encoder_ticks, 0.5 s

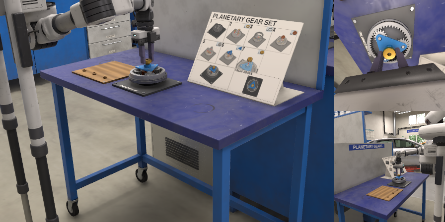R joints 85 108 -86 124 -73 84 120, 607 -137 106, 0 -1 -100, 99 16 0, 34. Torso joints 585. Base. Camera -322 -1540 549, 54 75 -37, 80 -60 -4
3009,3280,1074,3459,1221,3000,3416,34,585,0,0,2048

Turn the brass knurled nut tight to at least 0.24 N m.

3013,3302,1066,3462,1233,2976,3943,24,585,0,0,2048
